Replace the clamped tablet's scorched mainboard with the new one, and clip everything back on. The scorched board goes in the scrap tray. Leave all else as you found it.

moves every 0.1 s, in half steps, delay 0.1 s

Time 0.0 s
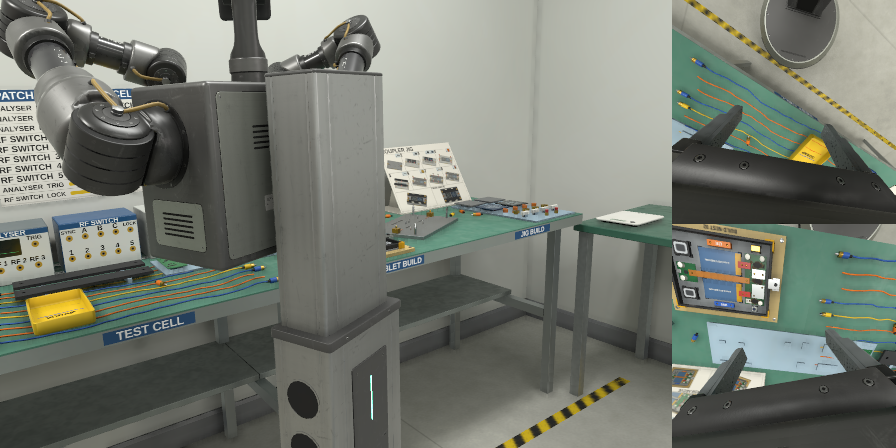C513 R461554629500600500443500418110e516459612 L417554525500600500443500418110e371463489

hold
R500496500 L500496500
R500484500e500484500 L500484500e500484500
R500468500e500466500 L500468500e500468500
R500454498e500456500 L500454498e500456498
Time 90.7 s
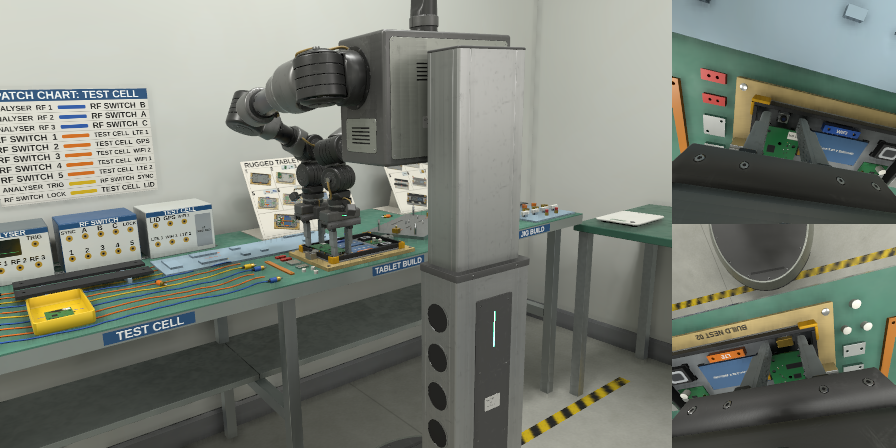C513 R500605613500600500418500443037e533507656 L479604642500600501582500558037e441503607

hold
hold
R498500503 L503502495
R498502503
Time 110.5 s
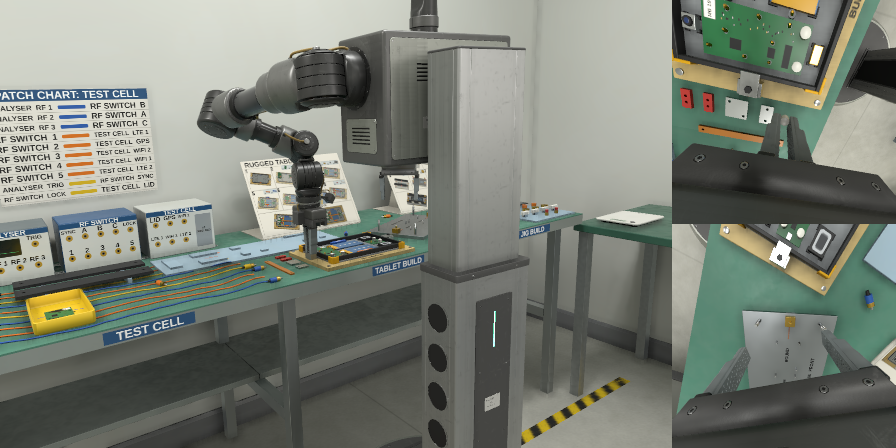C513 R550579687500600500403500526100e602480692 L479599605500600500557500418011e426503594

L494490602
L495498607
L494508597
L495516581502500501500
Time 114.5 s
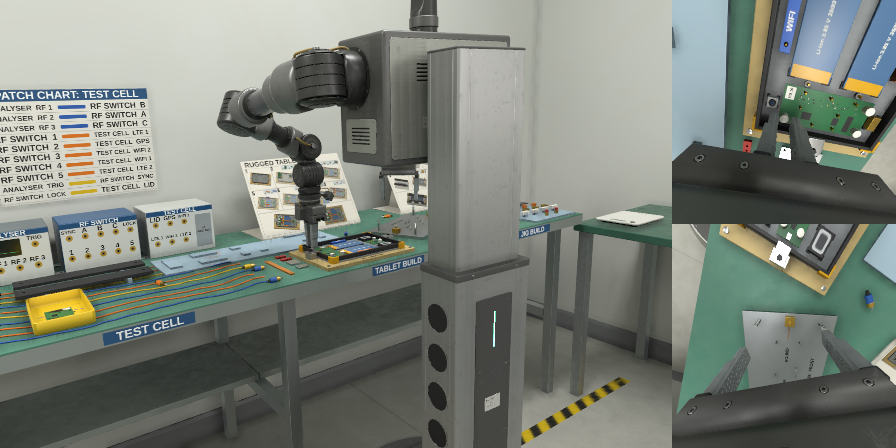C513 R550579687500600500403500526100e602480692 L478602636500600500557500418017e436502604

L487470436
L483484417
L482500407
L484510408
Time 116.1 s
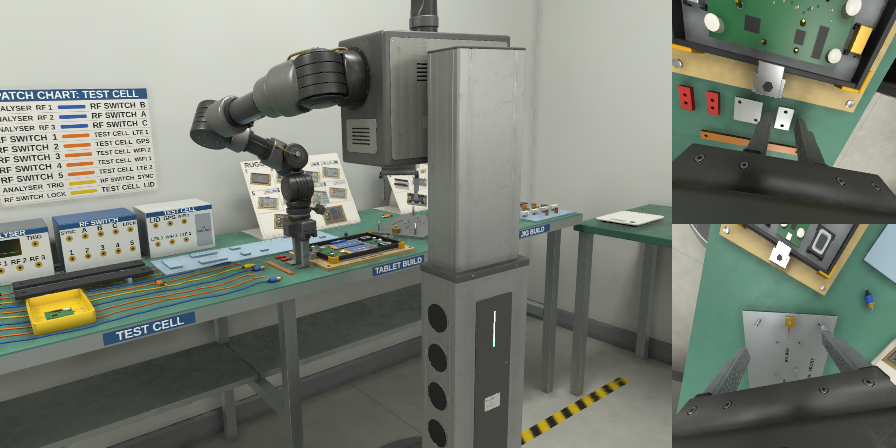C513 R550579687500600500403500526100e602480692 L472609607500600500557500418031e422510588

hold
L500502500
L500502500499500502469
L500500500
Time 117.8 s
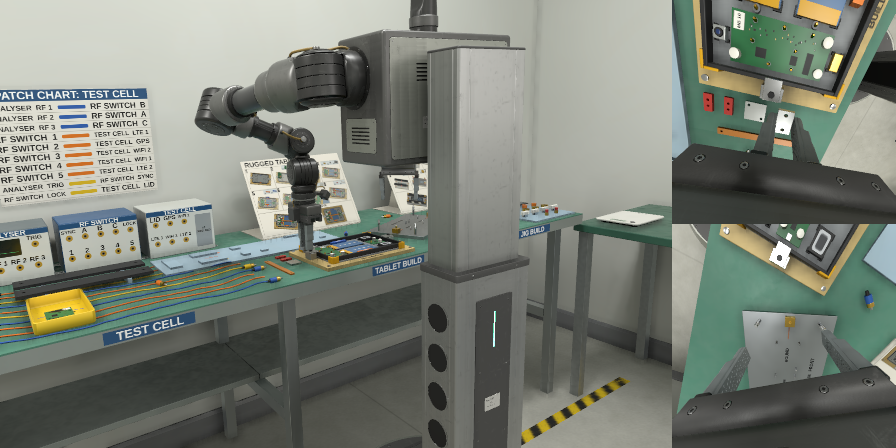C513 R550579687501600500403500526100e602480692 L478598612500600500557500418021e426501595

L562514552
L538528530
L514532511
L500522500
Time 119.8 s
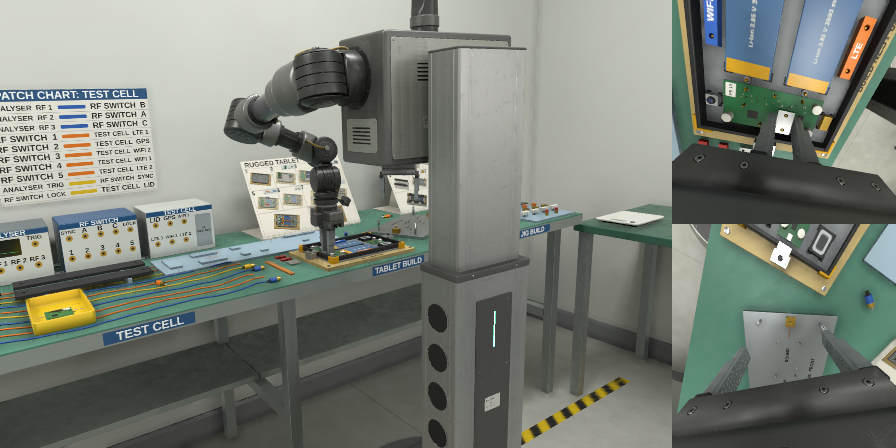C513 R550579687500600500403500526100e602480692 L490606622500600500557500418021e440508605

hold
hold
L500498500500500500510
L500498500500500500506
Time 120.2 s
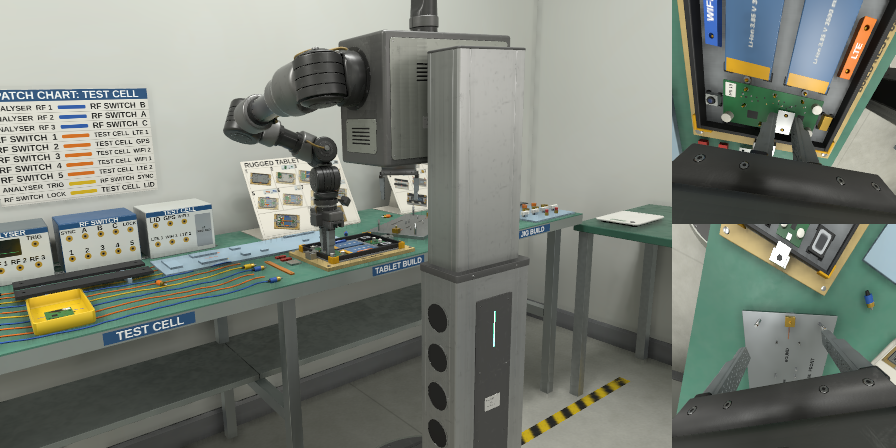C513 R550579687500600500403500526100e602480692 L490606622500600500557500418021e440508605

hold
hold
hold
hold
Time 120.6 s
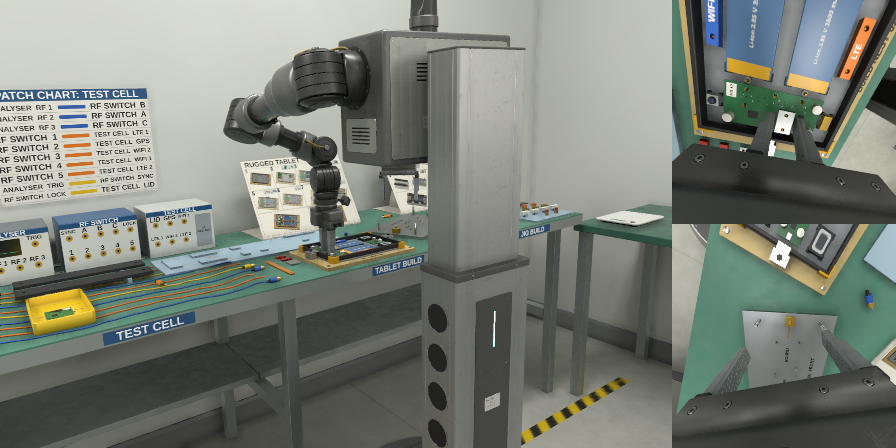C513 R550579687500600500403500526100e602480692 L490605622500600500557500418027e440508605

L500490500
L500474500
L487460499
L461456495
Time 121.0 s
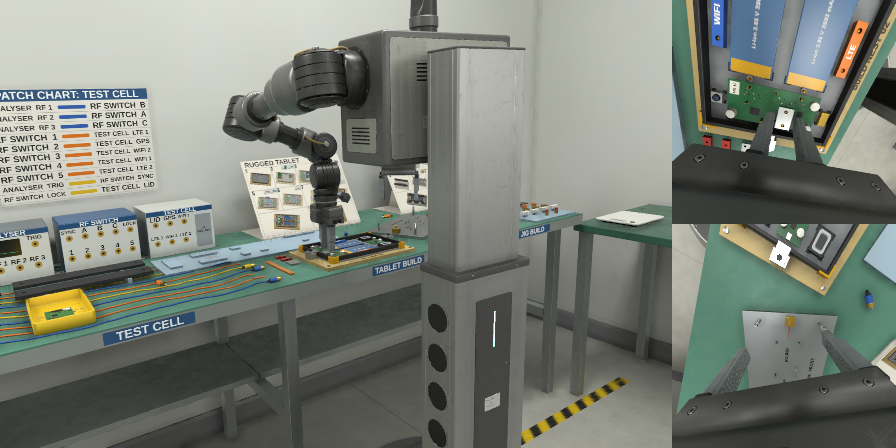C513 R550579687500600500403500526100e602480692 L490602622500600500557500418027e439506605

L434466490500500500518e446460465
L409486484e435468449
L411514485e440492445
L429538490e456518452
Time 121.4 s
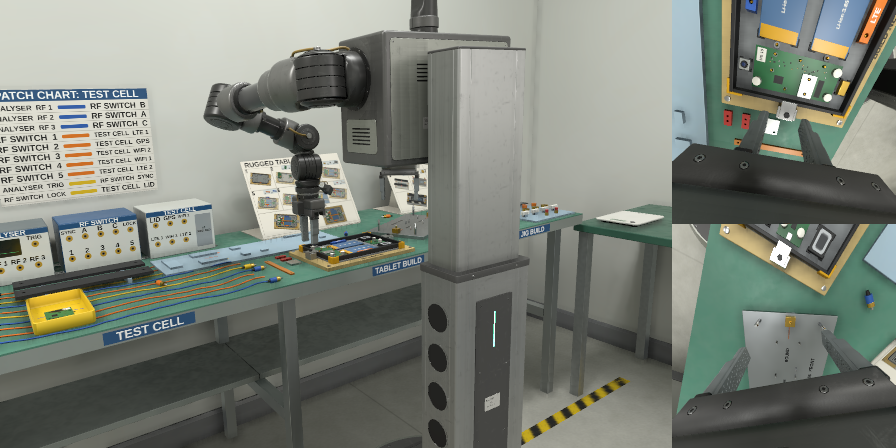C513 R550579687500600500403500526100e602480692 L475596620499600500557501418045e429498598

L458548493
L483546497
L497532498
hold
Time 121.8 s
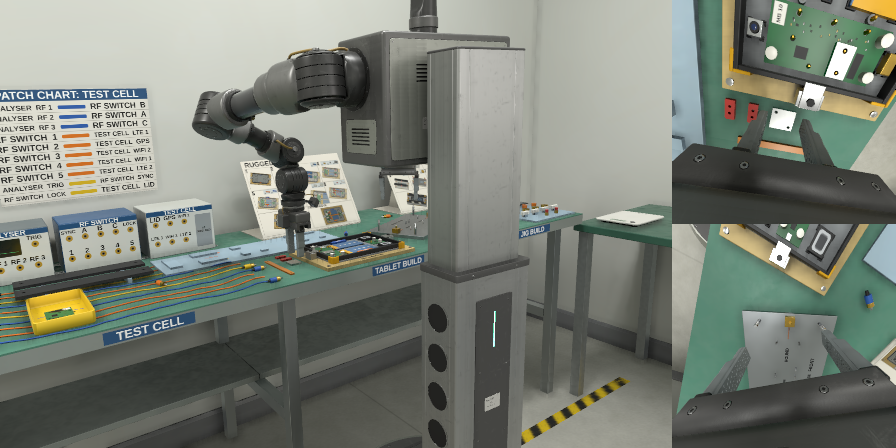C513 R550579687500600500403500526100e602480692 L467606619500600500557500418045e423504591

L500502500
hold
hold
L502512501
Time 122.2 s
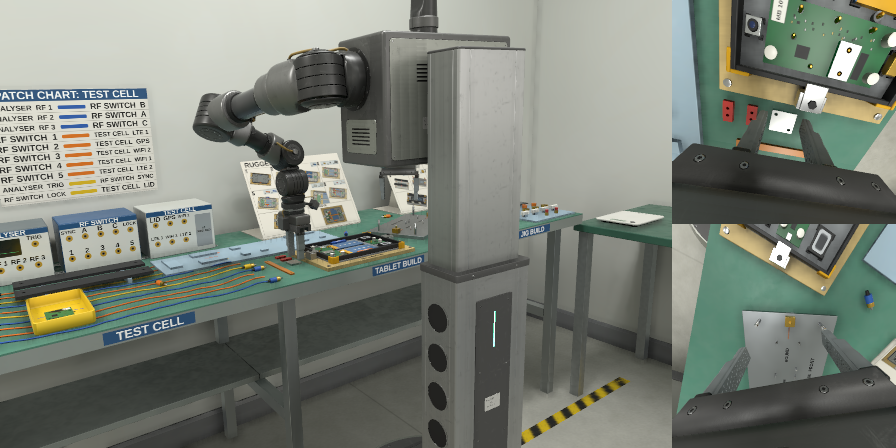C513 R550579687500600500403500526100e602480692 L467607619500600500557500418045e424505591

L502522501
L500522500
L498512499
hold
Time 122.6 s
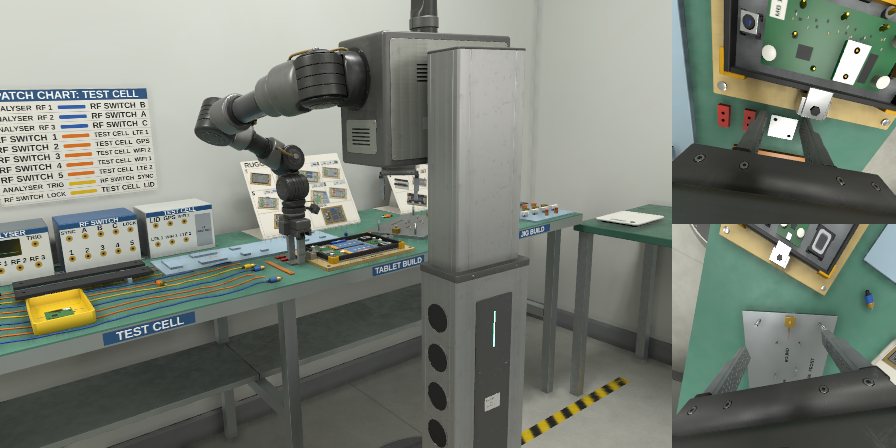C513 R550579687500600500403500526100e602480692 L467611619500600500557500418045e424507591

L500502500
L500500500500500500460
L500500500500500500460
L500500500500500500460
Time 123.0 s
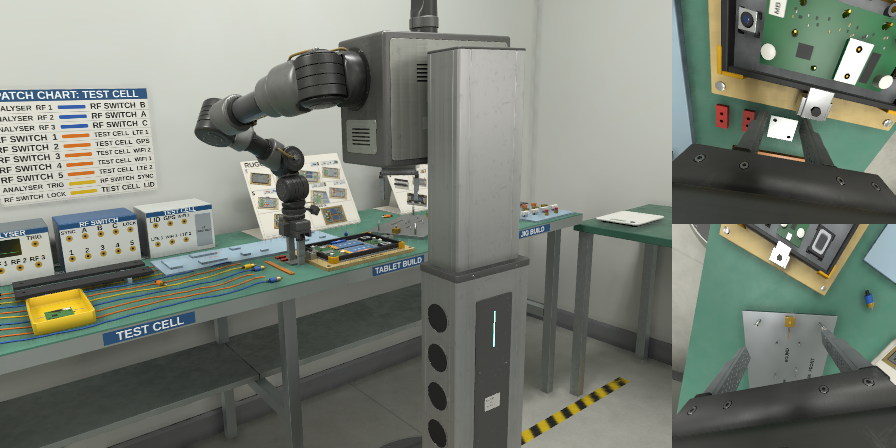C513 R550579687500600500403500526100e602480692 L467611619500600500557500418042e424508591

L500500500500500500464
hold
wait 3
L500486500
L502470501
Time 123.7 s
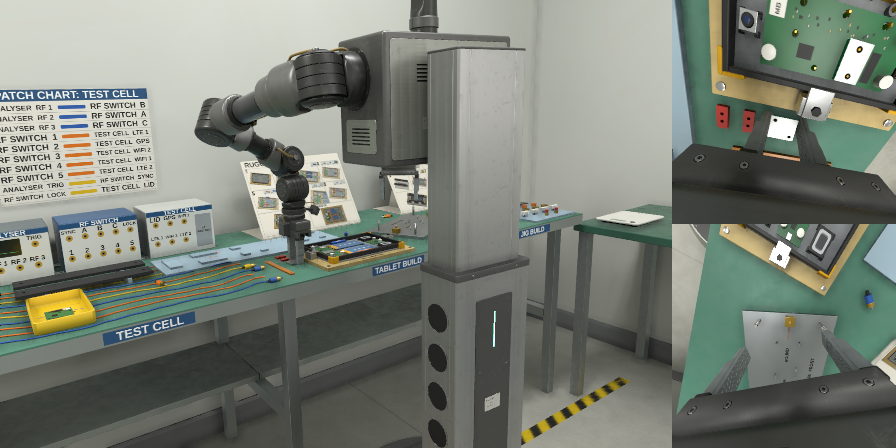C513 R550579687500600500403500526100e602480692 L467611619500600500557500418035e424508591

L507452504
L514442508
L531446519
L546460533
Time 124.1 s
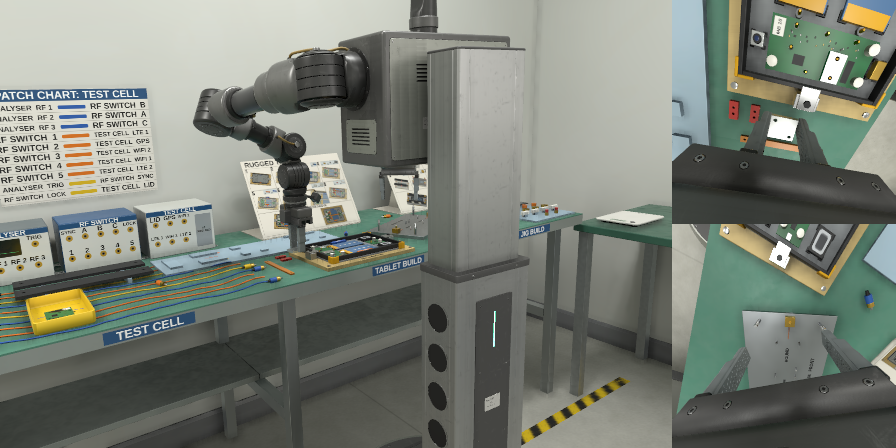C513 R550579687500600500403500526100e602480692 L469600620500600500557501418035e424502592

L562480545
L569496549
L561512542
L544522532
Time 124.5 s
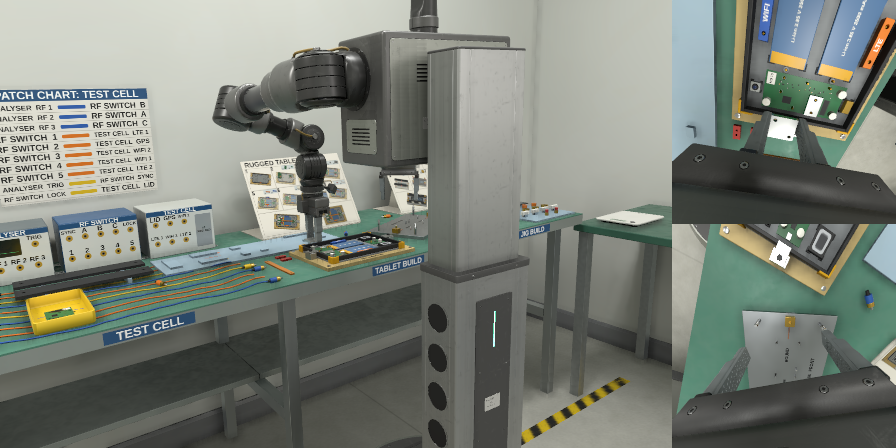C513 R550579687500600500403500526100e602480692 L482597630500600500557500418035e434499602

L523526516
L507526504
L498516499
hold
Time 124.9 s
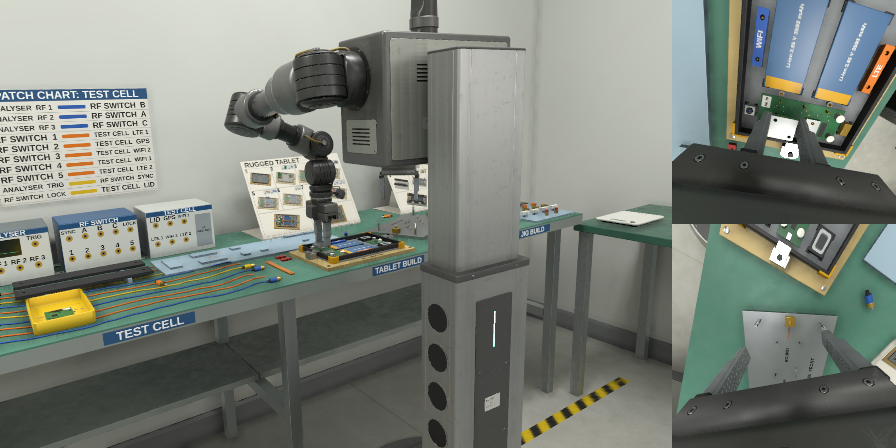C513 R550579687500600500403500526100e602480692 L486602633500600500557500418035e440504607

hold
L501500498
hold
L500504500
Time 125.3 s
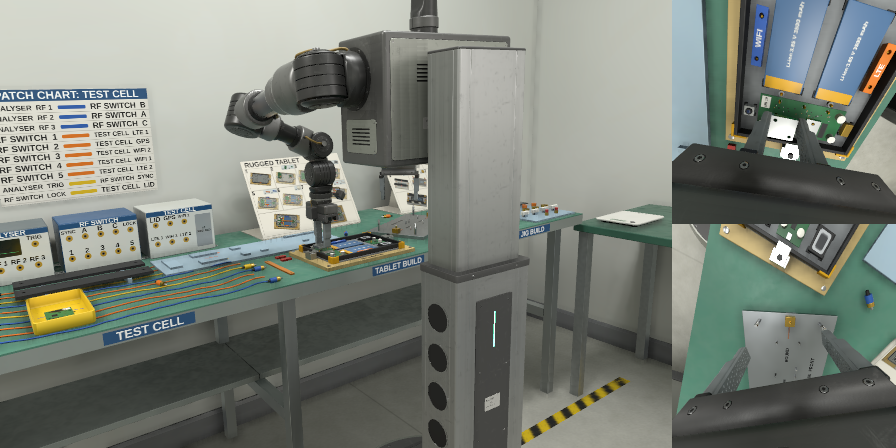C513 R550579687500600500403500526100e602480692 L486602632500600500557500418035e440504606

L500506500
L500508500
L500510500
L500512500501498498500
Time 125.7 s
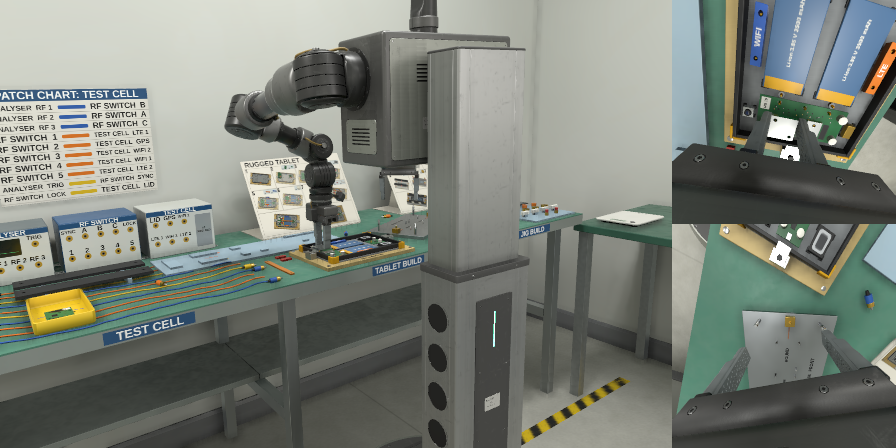C513 R550579687500600500403500526100e602480692 L486604632500600500557500418035e440505606

L500512500
L500512500500500500500
L500516500
L500518500
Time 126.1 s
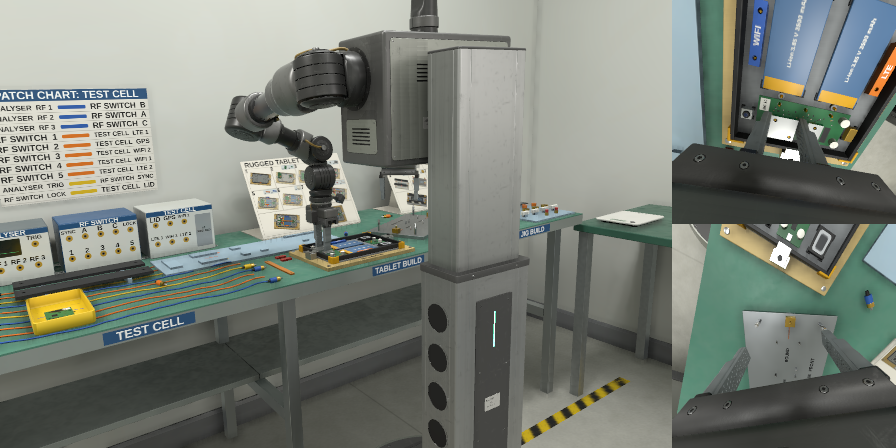C513 R550579687500600500403500526100e602480692 L486605632500600500557500418036e440507606

hold
L500508500
L500498500
hold
